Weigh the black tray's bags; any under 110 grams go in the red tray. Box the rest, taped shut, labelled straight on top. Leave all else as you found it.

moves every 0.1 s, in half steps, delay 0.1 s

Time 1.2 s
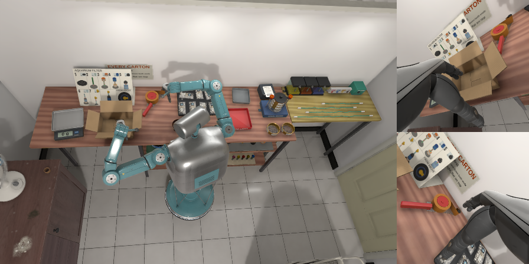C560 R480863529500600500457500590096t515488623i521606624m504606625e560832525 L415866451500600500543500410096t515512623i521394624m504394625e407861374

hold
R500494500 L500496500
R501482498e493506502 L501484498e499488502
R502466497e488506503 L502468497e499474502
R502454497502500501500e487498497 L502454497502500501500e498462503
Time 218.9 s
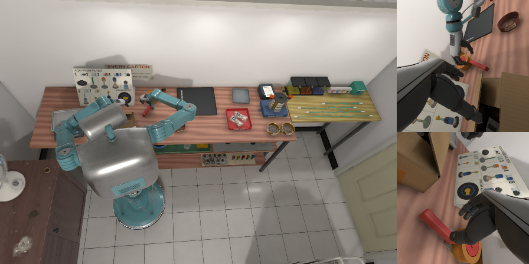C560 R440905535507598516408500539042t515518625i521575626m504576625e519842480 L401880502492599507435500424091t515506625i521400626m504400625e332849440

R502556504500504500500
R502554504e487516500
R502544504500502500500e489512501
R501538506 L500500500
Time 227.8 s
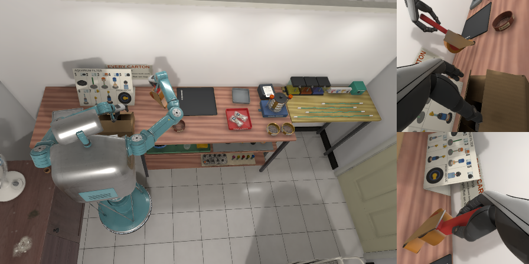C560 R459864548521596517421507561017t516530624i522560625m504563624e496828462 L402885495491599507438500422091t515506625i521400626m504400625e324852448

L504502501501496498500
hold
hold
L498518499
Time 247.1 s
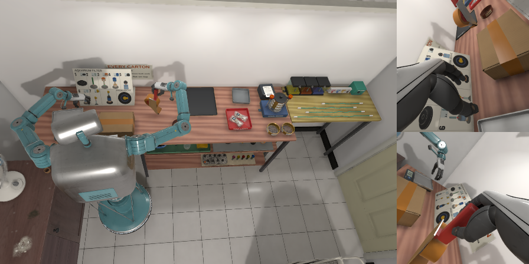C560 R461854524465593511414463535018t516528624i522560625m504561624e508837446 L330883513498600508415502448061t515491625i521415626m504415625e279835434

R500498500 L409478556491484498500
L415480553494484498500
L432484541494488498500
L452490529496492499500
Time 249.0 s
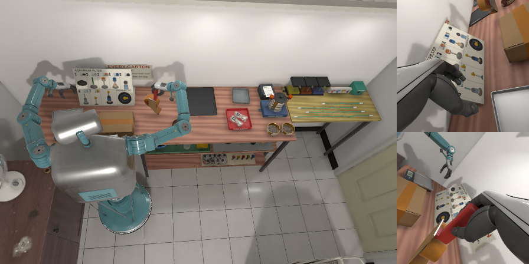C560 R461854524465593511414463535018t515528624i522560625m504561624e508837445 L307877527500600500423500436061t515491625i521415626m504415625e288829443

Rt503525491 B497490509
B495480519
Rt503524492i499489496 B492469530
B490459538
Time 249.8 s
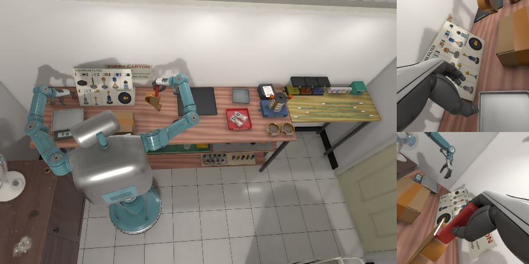C560 R463854533464593505409464521018t516528625i522560625m504561624e523837464 L311877511501600500435500424061t515491625i521415626m504415625e306829425

B486438558
Rt503526490i498488495 B486439557
B487443554
Rt503527490i499487495 B488448549
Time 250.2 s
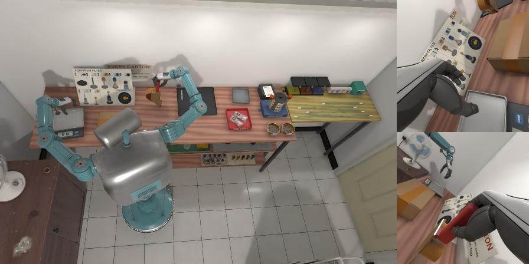C560 R463854544463593499407463504018t516528625i521561625m504561624e534837486 L318877494500600500450500414061t515491625i521415626m504415625e328829409

Rt503528489i500485495m500494498 B489455543
Rt503529489i500484495 B491463535
B493472526
B495482517
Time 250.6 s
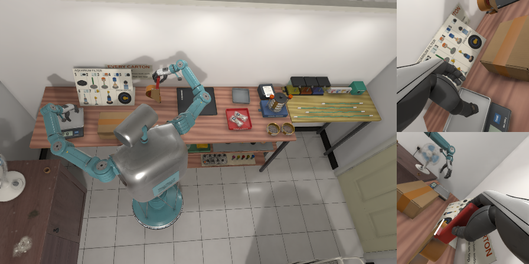C560 R463854551464593494407463492018t516529624i521561625m504562624e540837504 L324877483500600500461500408061t515491625i521415626m504415625e347829399

Rt503526490i499486495 B498493507
Rt503525491i499487495m501495498
Rt503524491i499488495
Rt503524492i499488496
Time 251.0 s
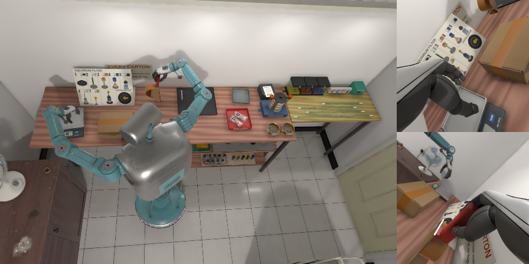C560 R462854553464593493408463488018t516529624i522560626m504562624e542837508 L327877480500600500465500406061t515491625i521415626m504415625e351829398

hold
Rt503526491
hold
hold
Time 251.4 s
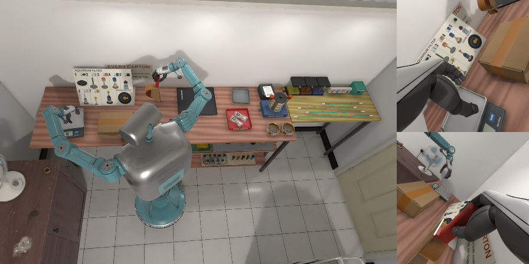C560 R462854553464593493408463488018t516528625i522561626m505562624e542837508 L327877480500600500465500407061t515491625i521415626m504415625e351829398

R496502515502508494500
R493508532503514487500t502525491
R489512547505520481500
R485514552506524479500t502524492
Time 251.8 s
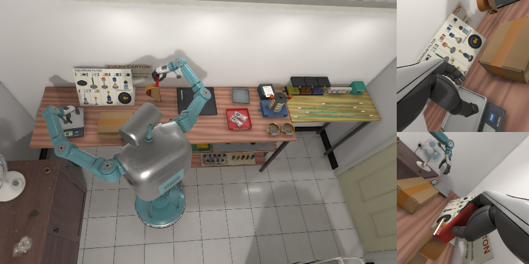C560 R461855557468595495406468493018t516529625i522561626m505562624e539837509 L327877480500600500465500406061t515491625i521415626m504415625e351829398

R485514555506526476500
R484514556506526476500
R486514557506526476500
R485516555507526478500
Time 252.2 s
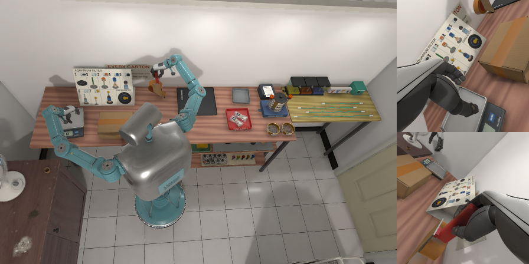C560 R459859569485599503402485509018t516529625i522561626m505562624e530835513 L327877480500600500465500406061t515491625i521415626m504415625e351829398

R486514547506522479500
R489510537505516484500
R494502521505510491500
R499498507502504497500
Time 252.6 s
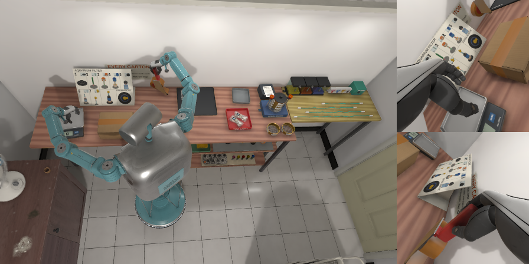C560 R456863579500600507403499524018t516529624i522561626m505562624e520832516 L326877480500600500465500406061t515491625i521415626m504415625e351829398

hold
hold
hold
R502508504504500511500
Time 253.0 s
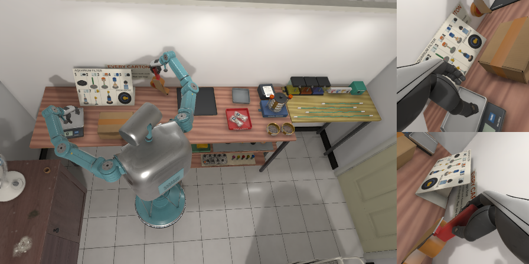C560 R456863580502600508403500526017t516530624i522561626m505562624e519831516 L327877480500600500465500406061t515491625i521415626m504415625e351829398

R505520509507500521500
R506528505510500526500
R502526494514500524500
R493520467524500511500t503522492i499488496
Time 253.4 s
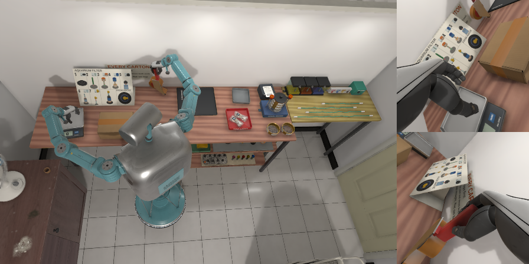C560 R457867581490599512404487526018t516530624i522561626m505563625e524836514 L327877480500600500465500406061t515491625i521415626m504415625e351829398

R484514442532500497500
R481516427535500491500
R479522426535500491500
R479528426535498491500t503523491i498487495m500493497
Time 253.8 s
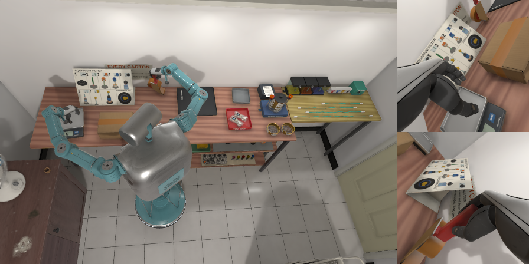C560 R454871572488594533405480522018t516530624i522561626m505563625e538840509 L327877480500600500465500406061t515491625i521415626m504415625e351829398

R478532427533498490500
R480536431533498490500
R481542437533500493500t504523492
R484546442526500492500t504521493i500488496
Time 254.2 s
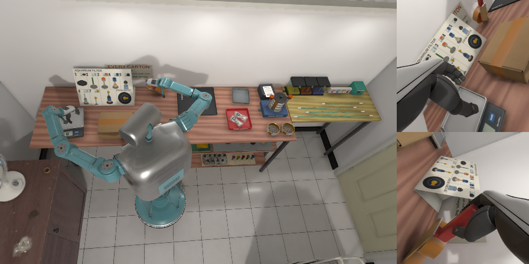C560 R450877558494583555403482517018t515530624i521561625m505563625e544844504 L327877480500600500465500406061t515491625i521415626m504415625e351829398

R485546448515498494500i500489496m500493497
R486548453498498493500t505520494i500490497
R488552457481498492500t506519494
R487556462472500494500m500493498e482510504
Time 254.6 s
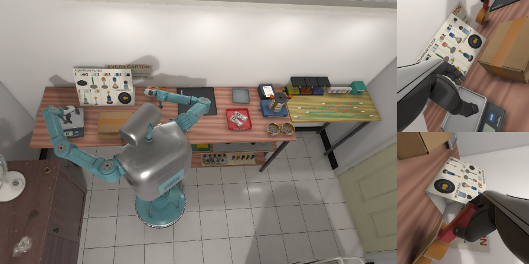C560 R447887546498577564402486514018t513530624i522561625m505563625e543852501 L327877480500600500465500406061t515491625i521415626m504415625e351829398

R489558469471502495500
R491562473471502498500
R490564477470504499500
R492562481473506499500
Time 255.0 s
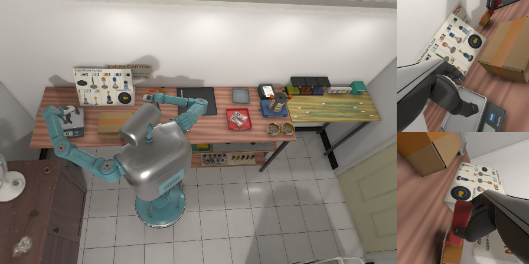C560 R445900538503588547402494517018t514530624i522562626m504564625e539855501 L326877480500600500465500406061t515491625i521415626m504415625e351829398

R494558485474506500500
R497550490479504501500t507519494i498488496m500492496
R499544494483504502500
R500540497486506502500
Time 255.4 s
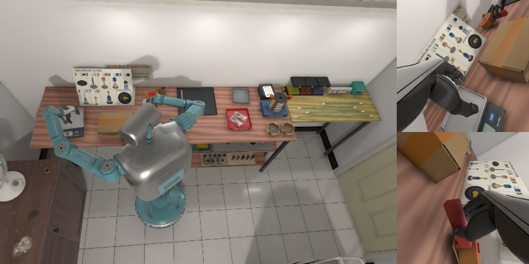C560 R443912534505595530402498521018t515530624i522562626m504563625e535859500 L326877480500600500465500406061t515491625i521415626m504415625e351829398

R498538499486506502500
R498536499486504502500t504521493i500486495m500494498
R498532499489504501500t502517495i500489497m500496499
R500520500493504502500t500506499i500496499m500499500
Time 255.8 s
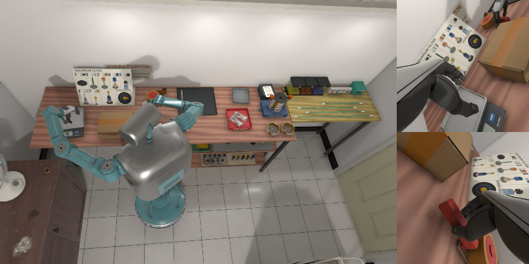C560 R443921533505598520403500524017t518530624i521562626m504561623e533862499 L327877480500600500465500406061t515491625i521415626m504415625e351829398

Rt499500500i499501500m500501500
Rt499499500i499501500m500502500
Rt499499499i500502500m500503500
R500500500t499498499i500502499m500504500
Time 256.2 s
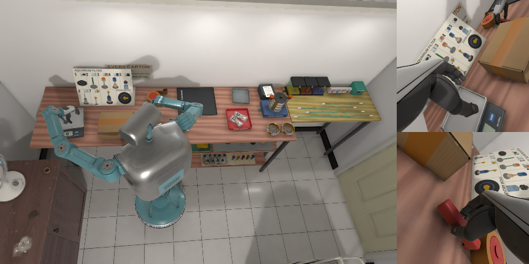C560 R443924533504598517403500526020t518528625i520564626m504562623e532862498 L327877480500600500465500406061t515491625i521415626m504415625e351829398

Rt499494500i500507500m500507501
Rt498494500i500507499
Rt498497501
Rt498499500i501502500m500502501
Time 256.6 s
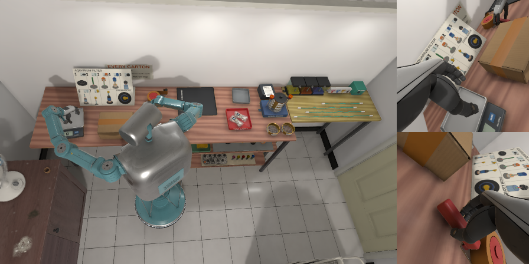C560 R443924533504598517403500526031t517524624i520569626m504569624e532862498 L327877480500600500465500406061t515491625i521415626m504415625e351829398

hold
hold
R500480497t500496500i500503500m500505500 Lt500496500i500505500m500506500
R498458493 Lt500490500i500510500m500511500
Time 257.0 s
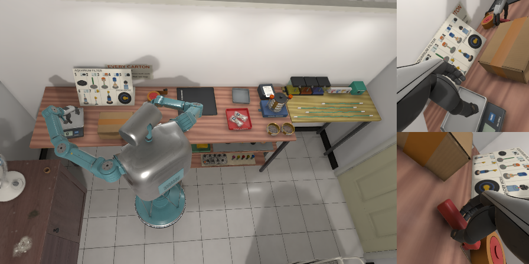C560 R443923533504598517403500526034t515522624i521572626m504571625e532863498 L327877480500600500465500406061t515491625i521415626m504415625e351829398

R496432489 Lt500489500i500511500m500512500
R497416485 Lt500490500i500512500m500512500
R499406489 Lt500490500i500512500m500511500
R499408494 Lt500490500i500506500m500506500
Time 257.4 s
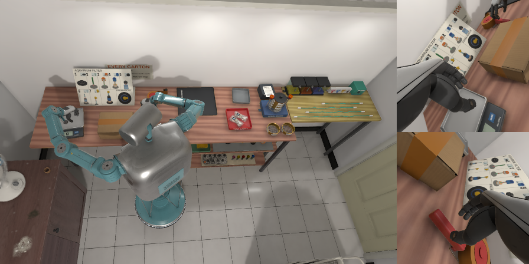C560 R443908531504598517403499526041t515519624i521575626m504575625e534859501 L327877480500600500465500406036t515480625i521428626m504429626e351829398

R500426497 Lt500496500i500505500m500504500
R500450500
R500476500 Lt500496499i500505499m500503499
Lt500498500i500501500m500501500
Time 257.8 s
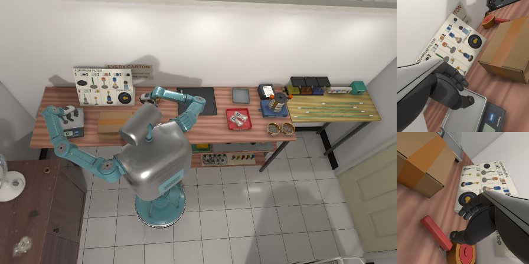C560 R443895530504598517403500526041t515519624i521575626m504575625e535853504 L327877480500600500465500406024t515474625i521434626m504435626e351829398

Lt500498500
Lm500499500
hold
R498500499
L497504498501496498500
L489512494504492498500
L482522491508486496500
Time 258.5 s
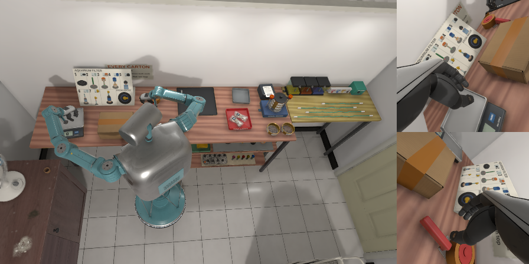C560 R442894530504598517403500526041t515519624i521575626m504575625e535853504 L326877480501600501466501406021t515471625i521436626m504435625e351830397

L474528485512478494500
L466532476513472493500
L456534468516466492500e491542440
L446534458519460495500e492546428
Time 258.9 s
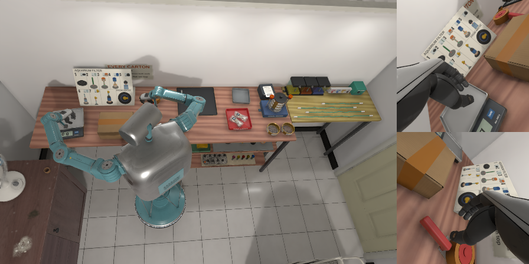C560 R442894530504598517403500526041t515519624i521575626m504575625e535853504 L321883477504600508480509402021t515471625i521436626m504435625e349835390

L436530448524456496500e495544415
L432522437525454497500e498538408
R500500500 L440514431527456498500e504536404
L455506434529464502500e510532406
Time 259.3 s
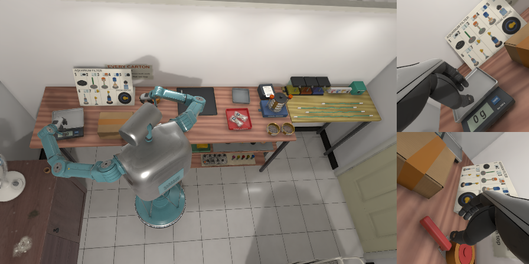C560 R442894530504598517403500526041t515519624i521575626m504575625e535853504 L308889467502597525512525404021t515471625i521436626m504435625e348844373

L474504442529474508500e516530414
L495502451527482511500e521528420
L508496453526488512500e525522423
L514490453525490514500e525516426
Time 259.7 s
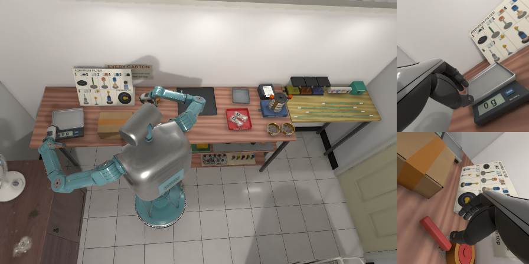C560 R442894530504598517403500526041t515519624i521575626m504575625e535853504 L302890455491589544529545416021t515471625i521436626m504435625e351850354

L517480452523490516500e526508427
L520472452522490517500e527502430
L523464454522490517500e526494434
L526458460521492516500e524488440
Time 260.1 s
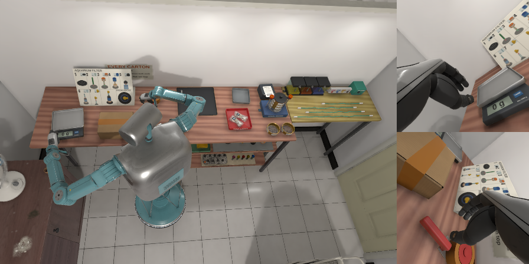C560 R442894530504598517403500526041t515519624i521575626m504575625e535853504 L305885445477578558529562427021t515471625i521436626m504435625e357852338

L533456465519494515500e522484446
L539458472519496515500e520484452
L546466477517496511500e519486459
L549478482515494507500e521494466
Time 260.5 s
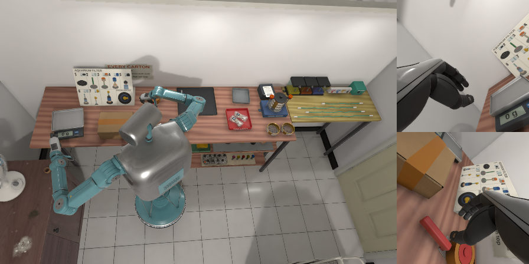C560 R442894530504598517403500526041t515519624i521575626m504575625e535853504 L311875438466566567524575439021t515471625i521436626m504435625e362848326

L548490481513492503500e522500472
L543500480510490500500e522504474
L536504480507490498500e522504479
L529504482505490496500e519504482
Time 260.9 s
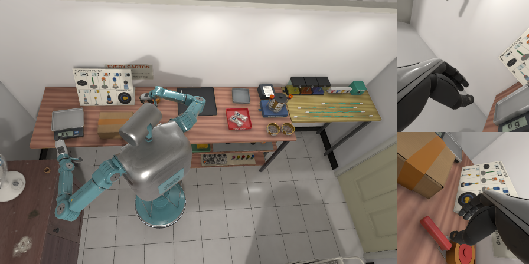C560 R442894530504598517403500526041t515519624i521575626m504575625e535853504 L321872434460558571525581447021t515471625i521436626m504435625e366847320

L522502484504492498500e514502485
L515504487501494498500e511500489
L510504490500494497500e506498492
L506502495
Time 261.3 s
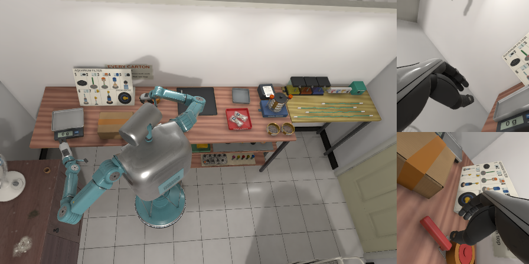C560 R442894530504598517403500526041t515519624i521575626m504575625e535853504 L326873430456557570530582451021t515471625i521436626m504435625e369847317

hold
L500500500
hold
hold
hold
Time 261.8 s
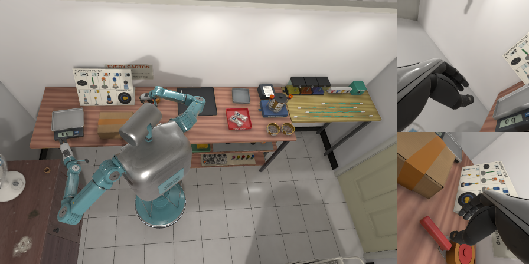C560 R442894530504598517403500526041t515519624i521575626m504575625e534853504 L326873429456558569531582452021t515471625i521436626m504435625e370847316

B499497496
B495488484
B489476469
B484464456
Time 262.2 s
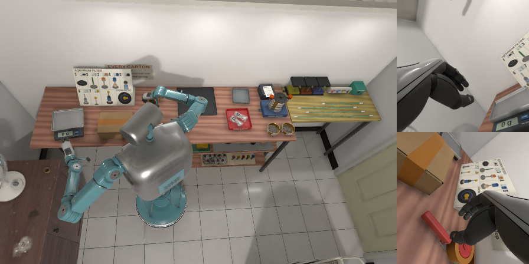C560 R450894532505598517404500529041t515519624i521575626m504575625e539853504 L330874435458558570530582451021t515471625i521436626m504435625e370847319

B479455445
B476450436
B474447431
B473446431
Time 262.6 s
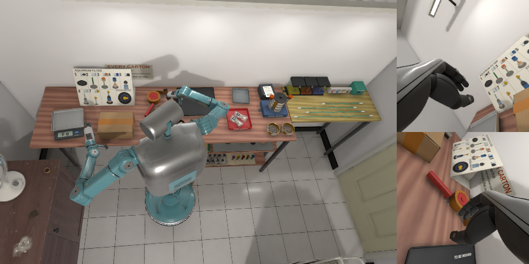C560 R490894538507598516410500543041t515519624i521575626m504575625e576853496 L357873461469558576522582447021t515471625i521436626m504435625e379847341

B474448433
B477452439
B481459448
B486468460
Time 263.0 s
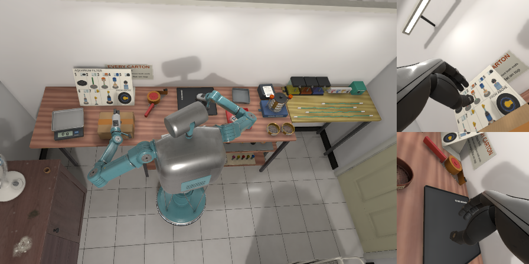C560 R550894536510599514422499563041t515519624i521575626m504575625e620853477 L403873490487558581509582443021t515471625i521436626m504435625e395847367

B491479473
B496491487
B500494492
B502486483
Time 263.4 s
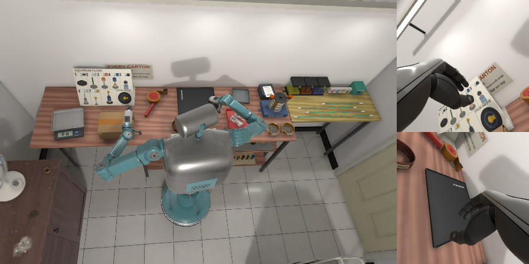C560 R569894532511599513427499568041t515519624i521575626m504575625e637853466 L419873497493558581505582443021t515471625i521436626m504435625e403847377

B502472467
B503458453
B503448443
B503442435
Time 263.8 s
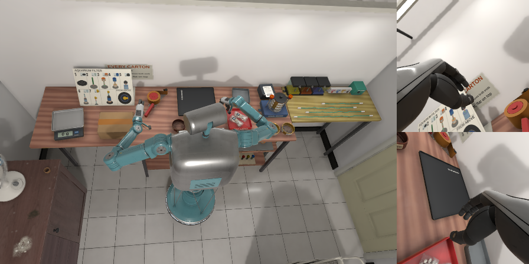C560 R590894531513598512433500575041t515519624i521575626m504575625e653853459 L438873510501558582500582442021t515471625i521436626m504435625e413847392

B502440431
B502440431
B502443435
B502449442
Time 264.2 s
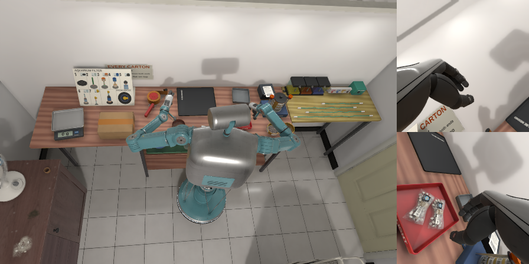C560 R649894519515599509453500588041t515519624i521575626m504575625e689853438 L496873535520558579486582444021t515471625i521436626m504435625e439847422

B502457451
B502468463
B502481477
B501493491
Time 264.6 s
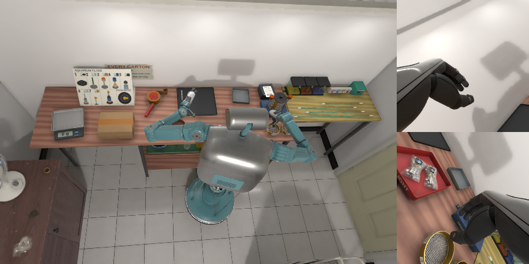C560 R680894507516599507465499594041t515519624i521575626m504575625e712853417 L530873542530558576479582446021t515471625i521436626m504435625e463847441

B504494491
B511486479
B517474463
B523463450
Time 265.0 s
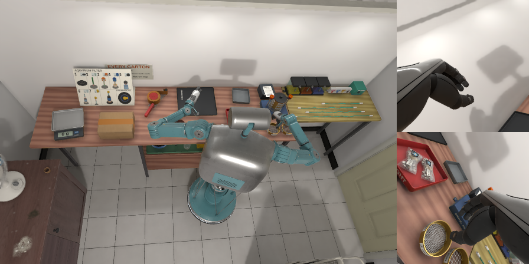C560 R691893503517598506470500596041t515519624i521575626m504575625e717853412 L543873547535557574476582448021t515471625i521436626m504435625e470847447

B527455440
B529451434
B530449430
B530449430
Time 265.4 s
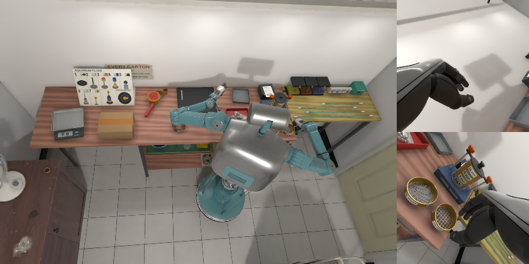C560 R731894487517598502489500599041t515519624i521575626m504575625e738853395 L595873559548558566467582453021t515471625i521436626m504435625e500847473

B529451434
B526456441
B522464451
B516474463
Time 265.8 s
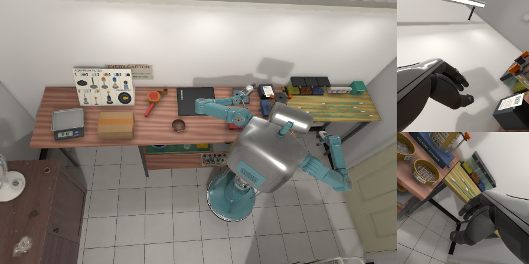C560 R769894463517599499509500600041t515519624i521575626m504575625e757853370 L649873560560558555458582461021t515471625i521436626m504435625e541847496

B510484476
B504494490
hold
hold
